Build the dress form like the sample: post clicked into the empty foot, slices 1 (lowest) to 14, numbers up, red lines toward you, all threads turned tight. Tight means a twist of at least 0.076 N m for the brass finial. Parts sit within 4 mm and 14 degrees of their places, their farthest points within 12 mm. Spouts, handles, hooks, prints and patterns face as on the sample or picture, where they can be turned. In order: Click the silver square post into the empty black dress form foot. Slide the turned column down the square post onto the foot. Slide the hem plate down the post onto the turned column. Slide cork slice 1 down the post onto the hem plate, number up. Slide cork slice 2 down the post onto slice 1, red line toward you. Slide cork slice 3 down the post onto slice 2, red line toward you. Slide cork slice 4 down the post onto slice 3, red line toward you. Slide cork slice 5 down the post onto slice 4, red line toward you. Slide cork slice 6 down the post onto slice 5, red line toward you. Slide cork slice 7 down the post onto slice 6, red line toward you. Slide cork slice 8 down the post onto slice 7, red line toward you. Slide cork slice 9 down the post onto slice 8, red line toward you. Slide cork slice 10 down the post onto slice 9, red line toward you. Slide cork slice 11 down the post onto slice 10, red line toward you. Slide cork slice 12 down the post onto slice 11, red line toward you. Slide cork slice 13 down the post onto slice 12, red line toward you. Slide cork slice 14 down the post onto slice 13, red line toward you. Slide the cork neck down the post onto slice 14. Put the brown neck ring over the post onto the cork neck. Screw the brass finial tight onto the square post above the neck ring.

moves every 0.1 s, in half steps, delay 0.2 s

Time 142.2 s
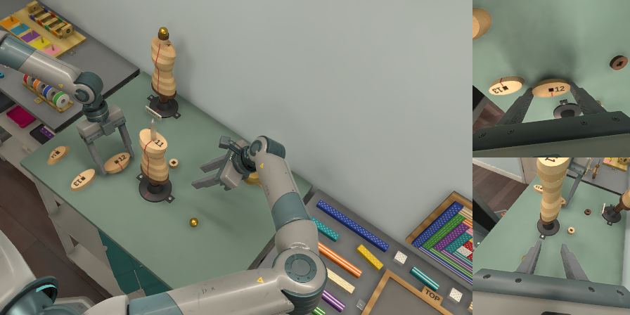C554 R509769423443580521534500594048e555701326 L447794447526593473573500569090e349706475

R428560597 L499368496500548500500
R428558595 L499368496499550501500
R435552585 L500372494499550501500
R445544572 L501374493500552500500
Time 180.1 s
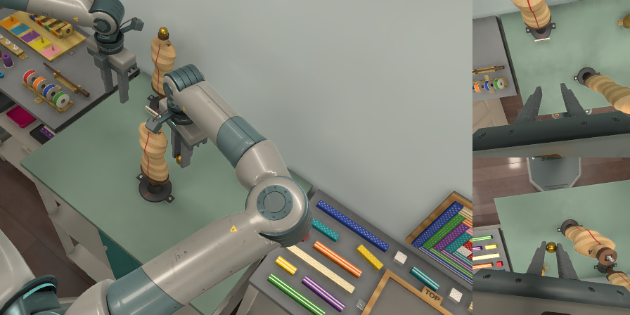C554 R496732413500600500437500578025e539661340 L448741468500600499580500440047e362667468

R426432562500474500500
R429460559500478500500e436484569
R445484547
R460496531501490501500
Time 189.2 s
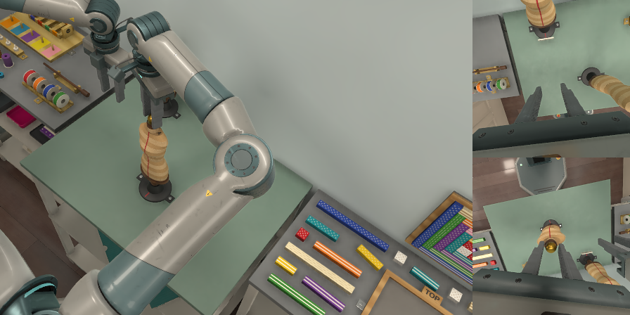C554 R478718430500600500429500570035e526663361 L445743470500600499580500440047e360668469

R500498497500428500500
hold
R500498497500488500485
hold
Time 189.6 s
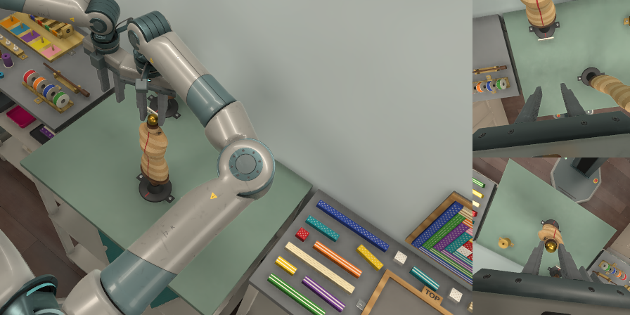C554 R478718430500600500402500519035e527668362 L445743470500600499580500440047e360668469

hold
hold
hold
R499498496500532500494
R499498496500578500500e493476493
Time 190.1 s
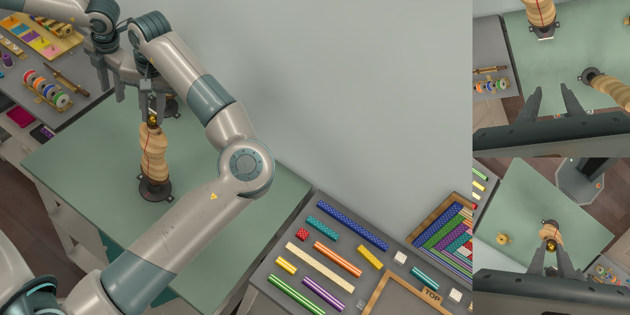C554 R478718430500600500401500516025e527668362 L445743470500600499580500440047e360668469

R499498496500618500500
R500498497500640500500
R500498497500650500500
R500498497500652500500e486462489
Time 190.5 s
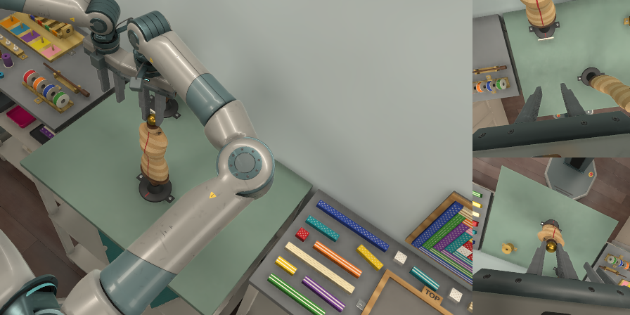C554 R478718430500600500411500545025e526665361 L445743470500600499580500440047e360668469

R499498496500654500500
R499500496500654500500
R499498496500654500500e480456489
R500498497500654500500
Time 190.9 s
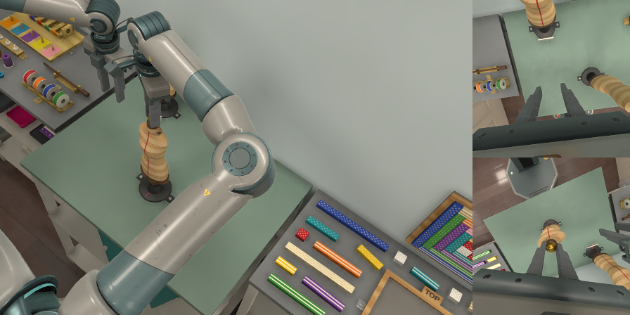C554 R478718430500600500472500596025e525659359 L445743470500600499580500440047e360668469

R500498497500654500500
R500498497500654500500e475456489
R500498497500654500500
R500500497500656500500
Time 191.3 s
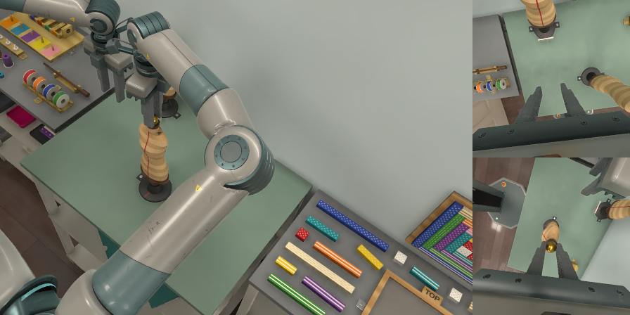C554 R478718430500600500552500585025e522651356 L445743470500600499580500440047e360668469

R500500497500656500500e465452490
R500498497500654500500
R500498497500654500500
R500498497500654500500e455452491
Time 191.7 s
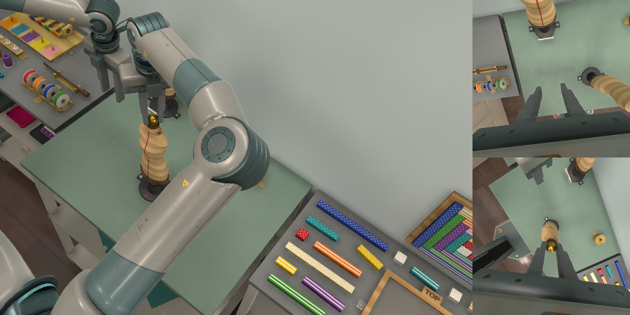C554 R478718429500600500598500519025e517644354 L445743470500600499580500440047e360668469

R500500497500654500500
R500500497500654500500
R500500497500654500500e439452493
R500500497500654500500
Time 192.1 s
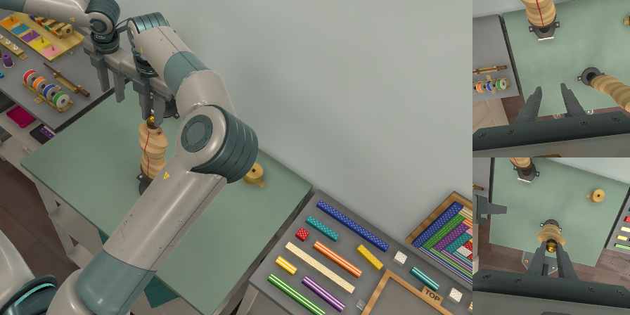C554 R478718429500600500580500440025e510635352 L445743470500600499580500440047e361668469

R500500497500654500500
R500500497500654500500
R500500497500654500500
R500500497500654500500
